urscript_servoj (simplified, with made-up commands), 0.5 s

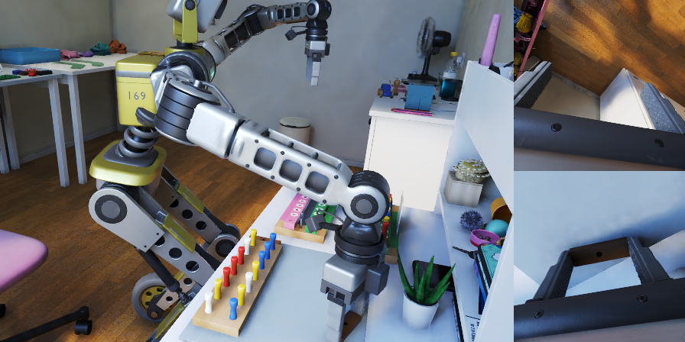R joints 106 81 -125 64 -79 73 21, 371 -625 20, 0 -1 -100, 64 76 0, 67. L joints 129 46 -107 100 118 -97 52, 416 208 272, 0 0 -100, 0 100 0, 110. Torso joints 228. Base. Camera 199 -1128 448, 4 94 -35, 100 -2 5
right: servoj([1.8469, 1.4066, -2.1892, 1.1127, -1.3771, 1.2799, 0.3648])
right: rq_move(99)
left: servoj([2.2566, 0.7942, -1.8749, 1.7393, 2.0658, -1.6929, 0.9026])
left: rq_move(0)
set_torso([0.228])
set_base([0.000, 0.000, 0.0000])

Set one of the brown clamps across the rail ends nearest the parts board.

right: servoj([2.0126, 1.4951, -2.0670, 1.2933, -1.5245, 1.5224, 0.3174])
right: rq_move(123)
left: servoj([2.2563, 0.7932, -1.8749, 1.7385, 2.0659, -1.6930, 0.9026])
set_base([0.000, 0.000, 0.0001])
